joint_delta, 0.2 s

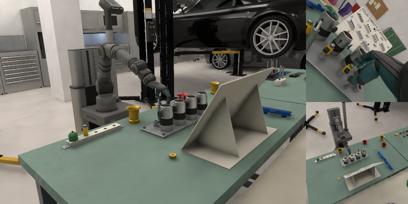R joints 26 21 21 90 3 21 -14, 623 -52 99, 22 0 -98, 97 4 22, 36, tips 13 15 104, 18 63 105, 3 64 105. Torso joints 430. Base. Camera 1360 -859 419, -68 68 -28, 71 70 -4

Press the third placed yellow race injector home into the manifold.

R502501501503501496498501t500501500i500499500m500500500 B500500500
